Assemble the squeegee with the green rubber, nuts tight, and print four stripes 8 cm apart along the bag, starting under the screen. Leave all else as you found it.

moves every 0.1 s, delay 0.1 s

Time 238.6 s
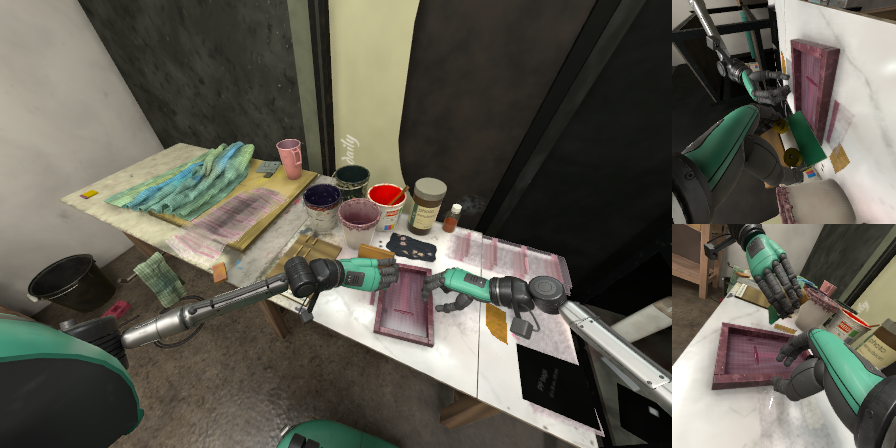C544 R556639322465594504424469557025t515527624i524567626m506567625r490541566l478540560e604584229 L516629339532556576408499540083t516500624i521402625m504402625r488402622l473407608e406588275

R501500504511473490500
R501500503508479492500 Ll500502501
R500500502505485494500
R500500501503491497500
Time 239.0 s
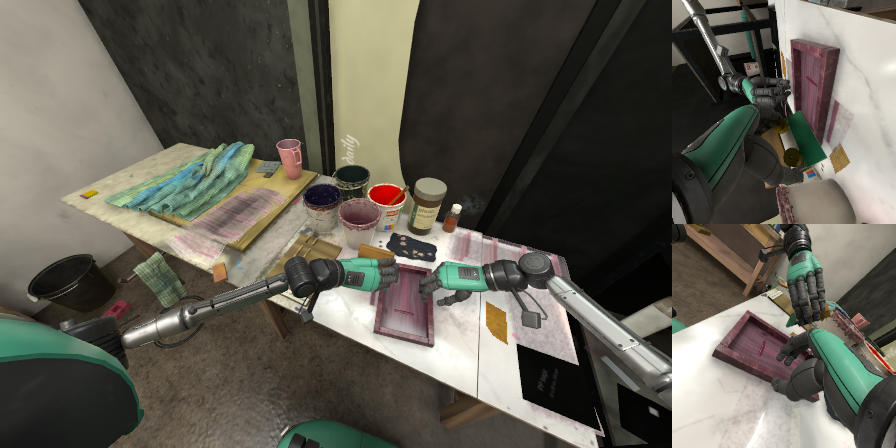C544 R557639324474596506407473526026t515527624i524567625m506568625r490541566l478540560e601583237 L516629339532556576408499540083t516500624i521402625m504402625r488402622l473408608e406588275

Ll501500500
hold
hold
R500503501500501500500
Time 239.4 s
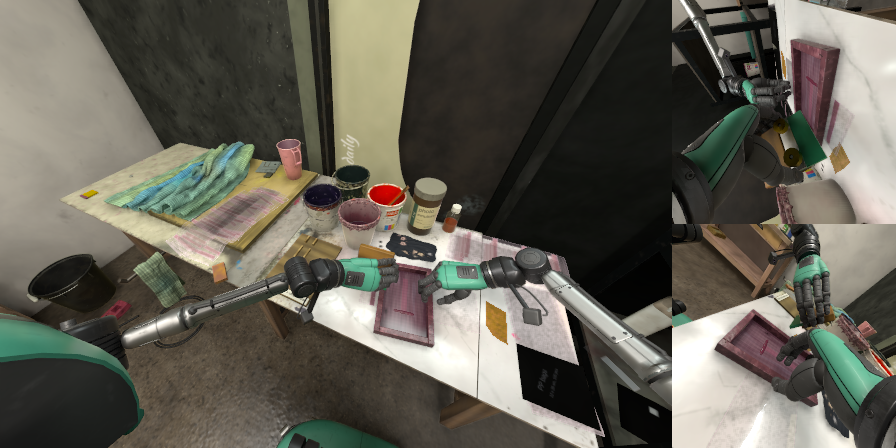C544 R557639324475597506406474523026t515527624i524567625m506568625r490541566l478540560e601583238 L516629339532556576408499540083t516500624i521402625m504402625r488402622l473407608e406588275

R500508502500502500500
R499511501
R499511500
R500510500
